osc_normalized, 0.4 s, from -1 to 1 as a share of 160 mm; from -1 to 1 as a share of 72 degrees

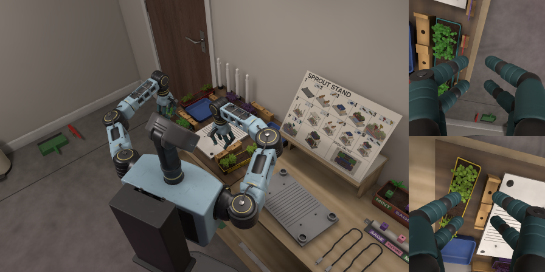R 482 53 176, 0 0 -100, 18 98 0, 37, tips 19 -27 131, 19 27 131, -19 27 131, -19 -27 131. L 546 404 189, 0 0 -100, -98 18 0, 19, tips 19 18 131, 19 -18 131, -19 -18 131, -19 18 131. Base. Camera -427 -471 1254, 59 40 -70, 48 -87 -10

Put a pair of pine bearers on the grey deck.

[0.002, -0.001, -0.001, 0.001, 0.000, 0.000, 0.33, 0.000, 0.000, 0.000, 0.000, 0.000, 0.000, 0.000, 0.000, 0.000, 0.000, 0.000, 0.000, 0.002, 0.000, -0.002, 0.000, 0.000, 0.000, 0.64, 0.000, 0.000, 0.000, 0.000, 0.000, 0.000, 0.000, 0.000, 0.000, 0.000, 0.000, 0.000, 0.149, 0.365, -0.086]
